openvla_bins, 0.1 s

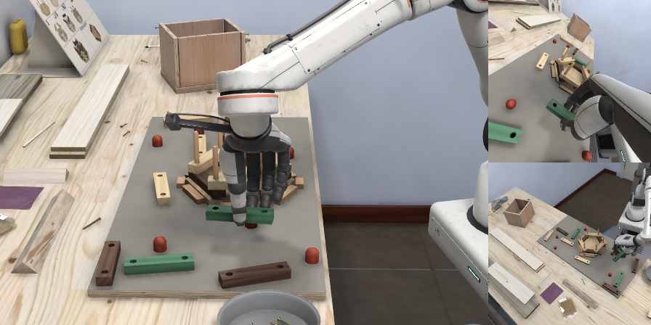R -5 79 1394, 0 91 41, 9 -41 91, 21, tips 22 45 176, 30 88 178, 5 87 178, -18 85 173, -39 86 155. Base. Camera 736, -1 -91 -42

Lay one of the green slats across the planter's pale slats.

128 111 138 128 128 126 11 128 128 128 128 128 128 128 128 128 128 128 128 128 128 128 128 128 128
